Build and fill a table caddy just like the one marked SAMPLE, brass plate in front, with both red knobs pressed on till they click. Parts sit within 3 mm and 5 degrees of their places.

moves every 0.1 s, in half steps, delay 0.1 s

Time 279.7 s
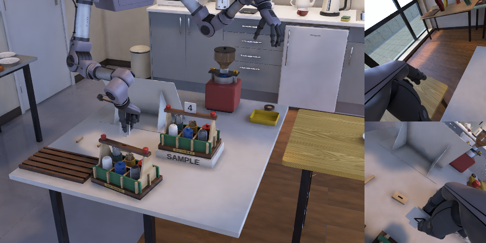C525 R438690629492599487543516589000t515540625i521555625m505554626r488542557l472540551e385631675 L591615700483598495440493580096t515512623i526395624m505394625r484394622l460398603e532612762

R515454411492504507500
R515458409490504506500
R515466411491504504500
R512478421494504503500
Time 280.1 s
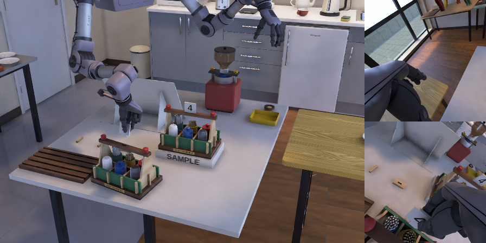C525 R441680609487597481545523586000t515540625i521555625m505554626r488543556l472540551e391627661 L591615700483598495440494580096t515512623i526395624m505394625r484394622l460398603e532612762

R510498442494504503500
R507516470
R502518492
hold
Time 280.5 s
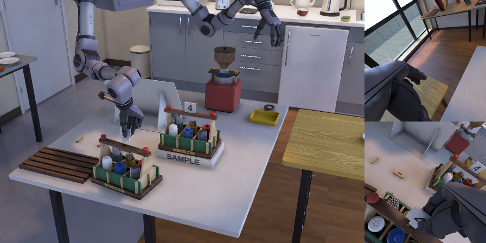C525 R442680598485596478547526584000t515540625i521555625m505554626r488543556l472540551e398624653 L591615700483598495440493580096t515512623i526395624m505394625r484394622l460398603e532612762

hold
R500500500
R500502500500498500500
R499506497499494502500
R499510497501488503500
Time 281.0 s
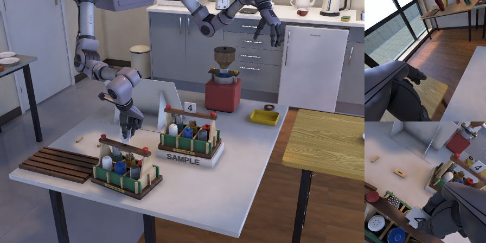C525 R442681598485596478546527585000t515540625i521555625m505554626r488543556l472540551e399624653 L591615700483598495440493580096t515512623i526395624m505394625r484394622l460398603e532612762

R502510501
R501508503
R500506504
R503504504
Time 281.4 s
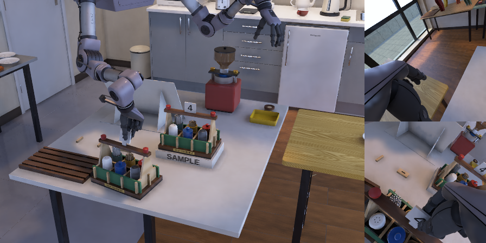C525 R442683598485596477541527587000t515540625i521555625m505554626r488543556l472540551e401624653 L591615700483598495440493580096t515512623i526395624m505394625r484394622l460398603e532612762

R502502501503500499500
R500502500507500495500
R497504494516500490500
R493506487525500486500
